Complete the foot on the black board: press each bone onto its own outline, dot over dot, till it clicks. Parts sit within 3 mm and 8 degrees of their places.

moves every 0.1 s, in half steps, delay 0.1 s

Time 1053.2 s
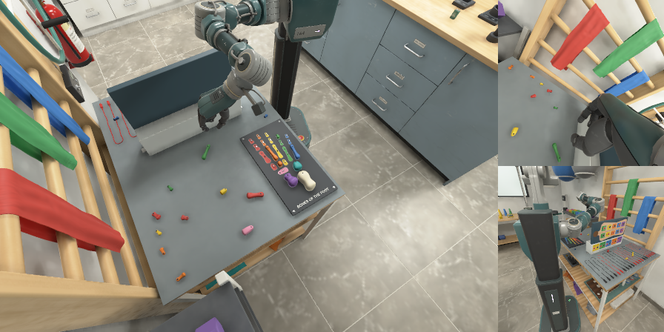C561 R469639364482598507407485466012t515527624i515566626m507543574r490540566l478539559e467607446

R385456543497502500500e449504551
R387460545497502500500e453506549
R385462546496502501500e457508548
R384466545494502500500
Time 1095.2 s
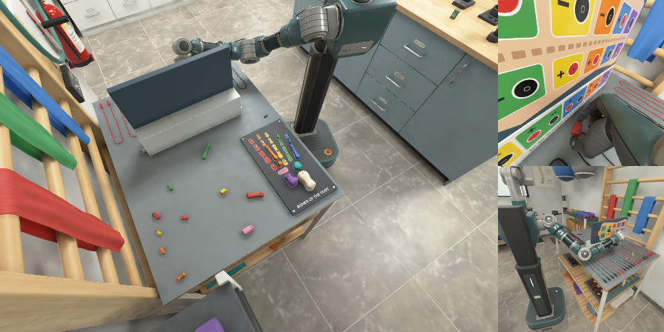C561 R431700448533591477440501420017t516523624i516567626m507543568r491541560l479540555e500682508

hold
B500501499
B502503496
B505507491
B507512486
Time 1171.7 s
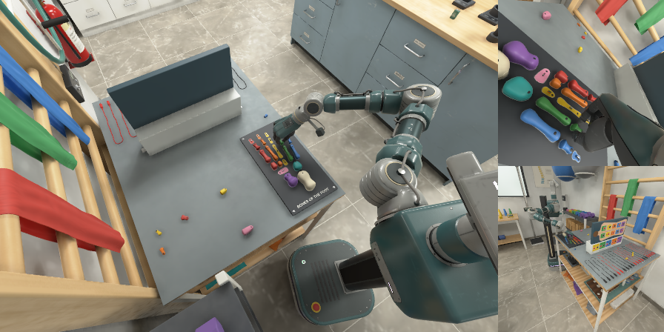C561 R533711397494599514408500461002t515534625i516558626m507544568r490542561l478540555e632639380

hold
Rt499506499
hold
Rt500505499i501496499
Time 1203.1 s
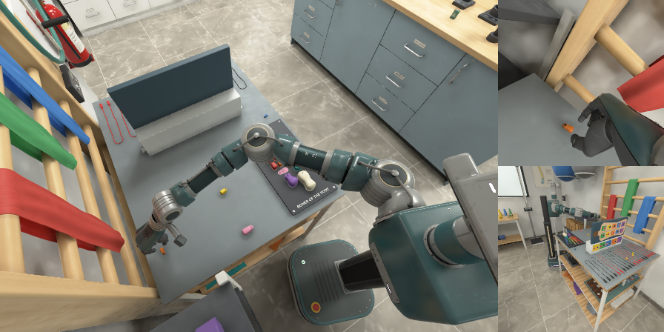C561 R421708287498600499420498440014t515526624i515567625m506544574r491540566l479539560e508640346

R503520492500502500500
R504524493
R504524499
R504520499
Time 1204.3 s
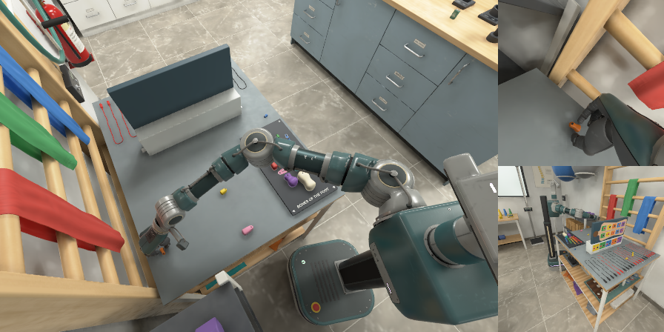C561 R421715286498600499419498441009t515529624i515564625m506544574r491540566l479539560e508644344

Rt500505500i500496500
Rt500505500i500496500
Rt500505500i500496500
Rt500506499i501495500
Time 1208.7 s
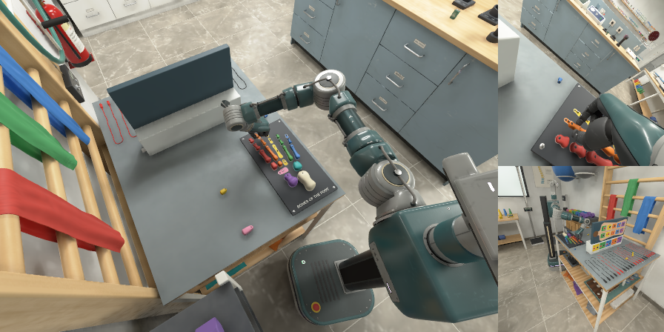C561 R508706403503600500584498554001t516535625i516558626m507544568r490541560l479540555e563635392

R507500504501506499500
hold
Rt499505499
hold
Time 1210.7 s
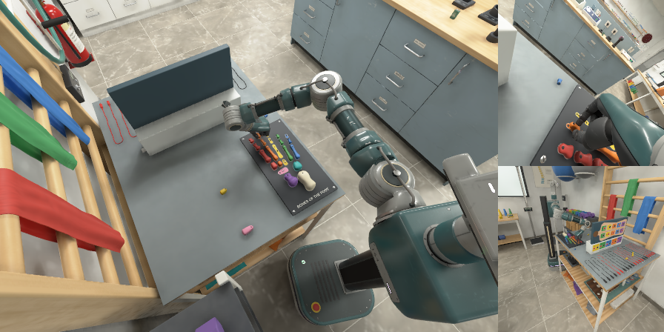C561 R509709405508600499584493553001t515535625i516558626m507544568r490541560l479540555e561635392

R501488496
hold
hold
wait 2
R501496499497500489500
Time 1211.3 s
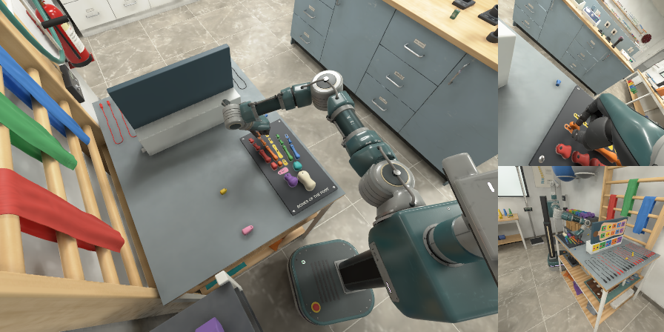C561 R509707405508600500584493553001t516535625i516558626m507544568r490541560l479540555e562635392

R497496500494502477500
R494498500493504473500e442498481
R497500500492506472500e439492478
R500498500492506472500
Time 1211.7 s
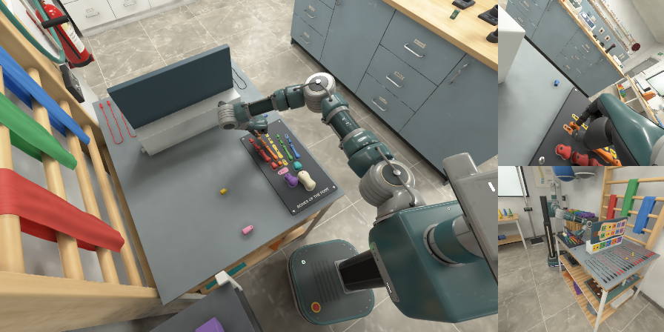C561 R509707405521598496584484553001t516535625i516558626m507544568r490541560l479540555e554635389

R499496501492504474500
R499498501492504474500
R497496500493504476500
R497496500497502486500
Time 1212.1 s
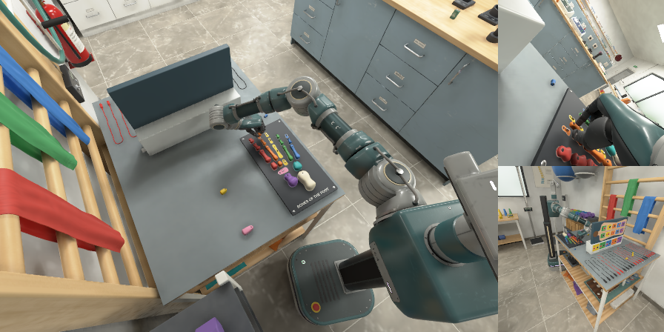C561 R509707405543590488580468551001t516535625i516558626m507544568r490541560l479540555e538632381

hold
Re487496490
hold
Re486496491
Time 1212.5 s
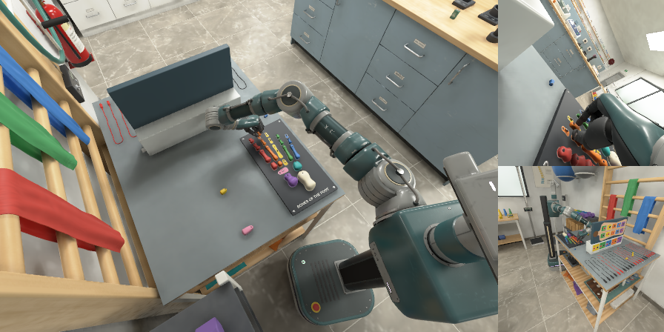C561 R508706406546588487579466550001t516535625i516558626m507544568r490541560l479540555e536632380

Re487498493
hold
hold
R504498499499496507500
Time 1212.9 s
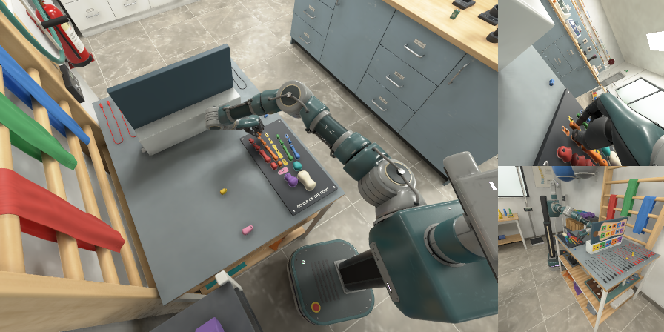C561 R508706405546588487579466550001t516535625i516558626m507544568r490541560l479540555e536632380

R504500499497490511500
R506500500497486514500e535502521
R504502499497488514500
R503506500499492510500
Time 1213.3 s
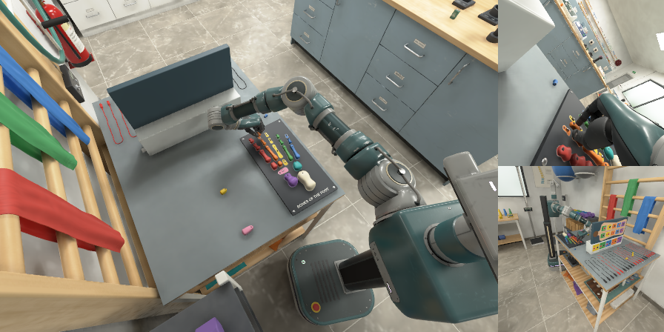C561 R508707406540591489578473557001t516535625i516558626m507544568r490541560l479540555e543631384

R501510499
R504512496
R504510496
R506508497
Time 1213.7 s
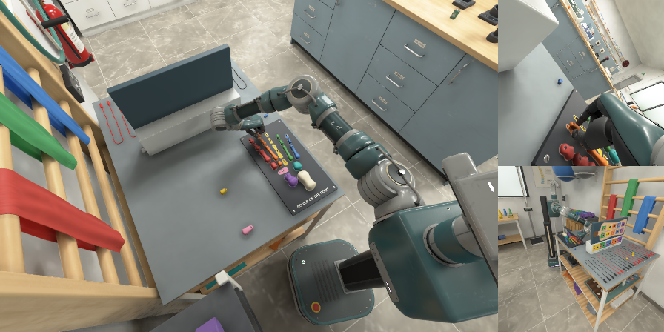C561 R508709406538592489577476559001t516535625i516558626m507544568r490541560l479540555e543632384

R501506499
R501502499
hold
hold
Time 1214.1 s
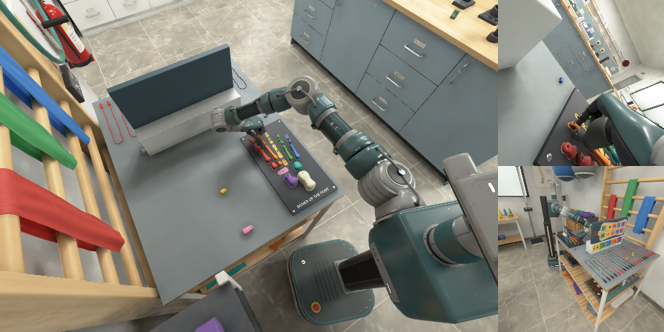C561 R508710405538592489577476559000t515536625i516558626m507544568r490541560l479540555e543632384

Rt501502499i500497499
Rt501500500i500499500
Rt500499500i500501500
Rt500498500i500502500
Rt500497500i500502500
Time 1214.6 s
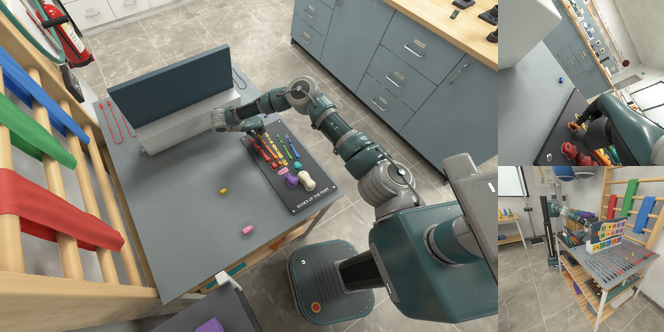C561 R508710406537592489577476559001t515535625i516559626m507544568r490541560l479540555e543632384

Rt501496500i500503500
Rt500494500i499505499m500500502r500500502l500500502
Rt500493500i499503499
Rt501494501m500500502
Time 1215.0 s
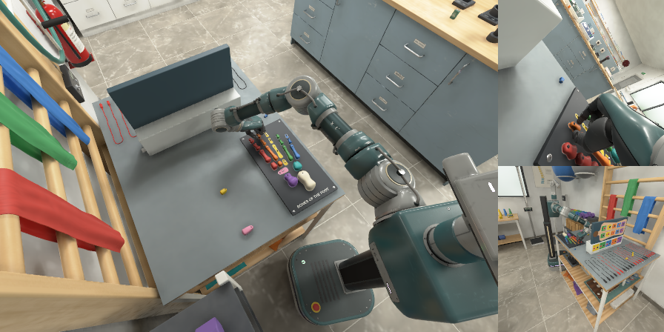C561 R508710406537592489577476559005t515533624i516563625m507544569r490541561l478540556e543632384

Rt501494501m500500502r500500502l500500502
R501498499m500500502r500500502
R501492499m500500502r500500502
R503488497m500500502r500500502l501500501
R503484497t501500500
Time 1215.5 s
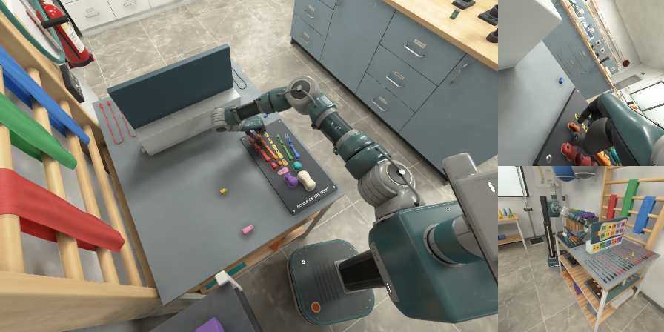C561 R508710406537592489577476559010t515529624i515564625m507544572r490541564l478540558e543632384

R504486499500502508500t500506500i500497501m500500502r500499502l501499501
R507492501498502524500r500499501l500499501
R508496503497502534500t499505500i500496500
R508498503496504538500t500505500i501493500
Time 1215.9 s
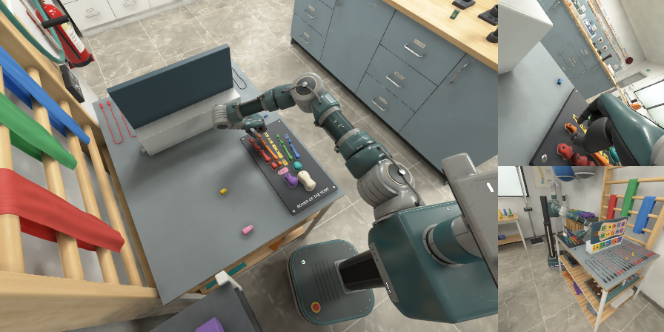C561 R508708406530595488579482558006t515532625i515562626m507544574r490541566l479539559e549632387

R507498501498504530500t500505500
R504498499500502514500t500505500i501494500
Rt500505500i501494499
R501500499t500505500
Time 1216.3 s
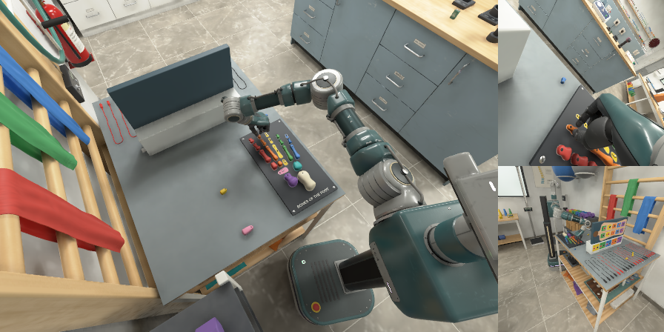C561 R509708407510599486582500557000t515537625i516555626m507544574r490540566l478539560e561634392

R503502500t500501499i500498499
R504506499t500506498i501493498m500500499r500500499l501500499
R503510497i501494498m500500497r500500497l501500497
R503514497t500505499i501495499
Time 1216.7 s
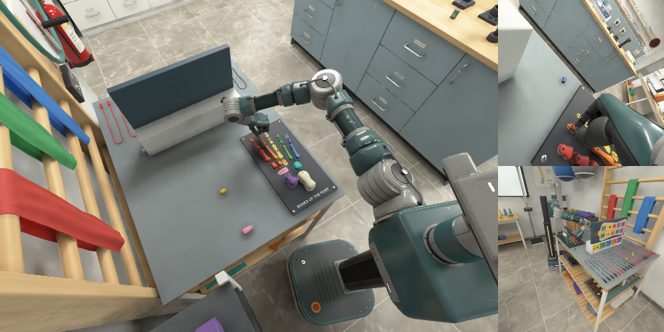C561 R508709406510599486582500557000t515540624i517552625m507544574r490540566l479539559e561634392

R501518499t501507498i501493498m500500497r500500497
R501522499t501507498m500500497r500500497l500501498
R501524499i501493498r500501498
hold
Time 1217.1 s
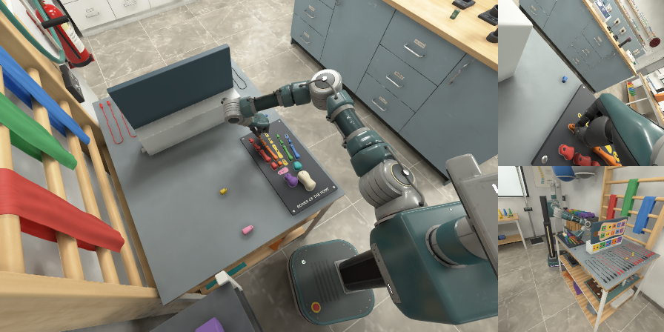C561 R509710406510599486582500557000t515542624i517549625m507544570r490540562l479539556e560634391

Rm500500499r500501499
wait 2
R501526499
R500528497
hold
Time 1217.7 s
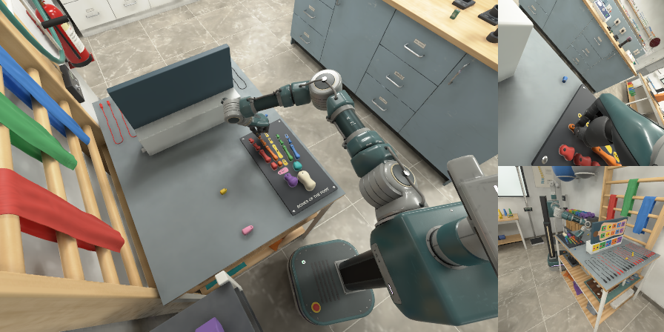C561 R509710407510599486582500557000t515541624i517549625m507544568r490541561l479540555e559634391

hold
R503506497
R504480499500496503500
R520446506501482507500t501501499i500500499m500500501r500500501l500500501
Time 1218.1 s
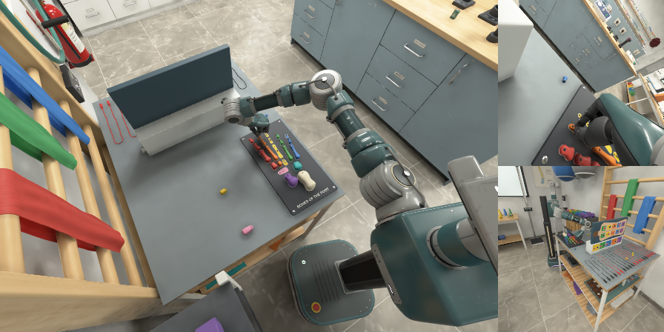C561 R509710407510599486582500557000t515542624i517549625m507544568r490541561l479540555e560634391

R542414512501470516500t501493500i499510501m500500504r500500502l500500502
R569402522501460521500t501487500i498516500m499500506r500501503e633528515
R585402534501454524500t501488500r500500502l500500502e647512504
R592402544498452524500i499509500r500500502l500500502e649490491
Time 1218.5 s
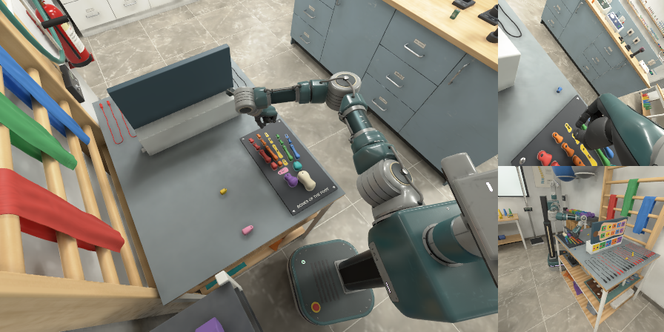C561 R518692411501599487565509575004t515533624i516560625m506544573r490542563l478540557e588639395

R593406546496450524500e651466477
R597408547494450523500r500499501
R597410547494452523500r500499501
R596414549490452521500l501499501
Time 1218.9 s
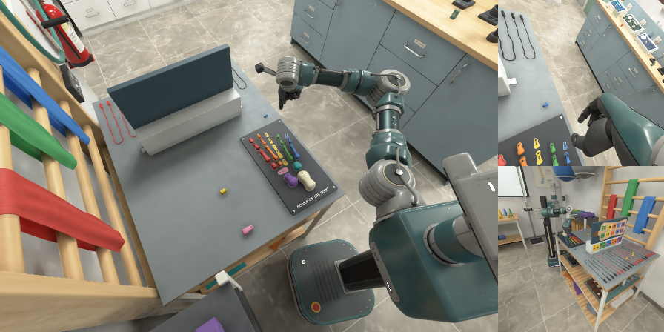C561 R535675420490598482536520591012t515528624i515566625m506544574r490541565l478540559e612635390

R596418549489450520500r500499501e584480457
R596420549486450520500e560476466
R597420547483452517500e527490485
R593422549483450514500
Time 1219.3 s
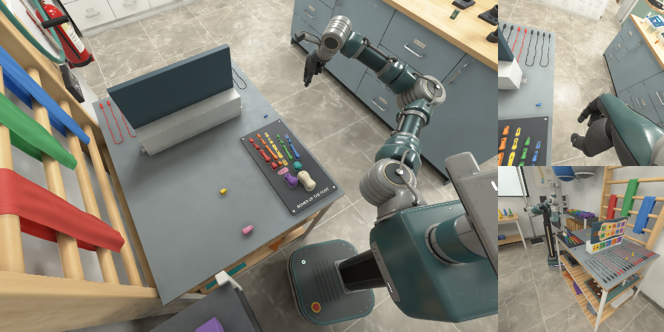C561 R556656431484594468498532595012t515528624i515566625m506544574r490540566l479539560e631633381

R590424549482450513500
R583430544483454511500
R576440537484460507500e452434522
R561452530487466504500e446420519
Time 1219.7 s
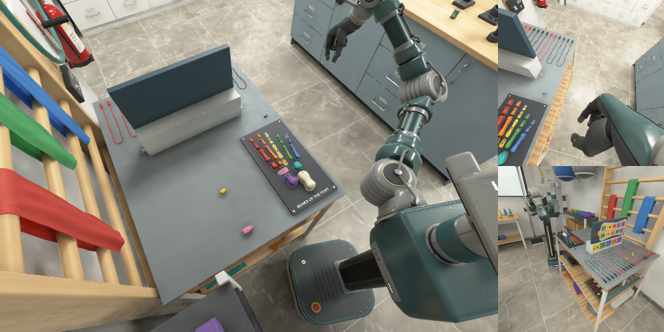C561 R576639441489586450462543582012t515528624i515566625m506544574r490540566l479539560e628627383

R545462523489474503500e441420514
R525478511494486503500e456450510
hold
R501500496
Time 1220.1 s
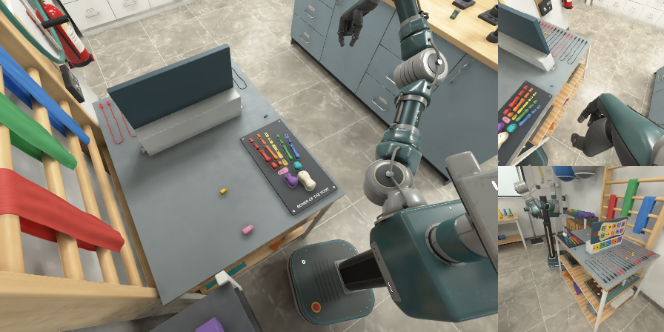C561 R587631447497581442446547570012t515528624i515566625m506544574r490540566l479539560e618612385

hold
hold
hold
R496500496
R493500496
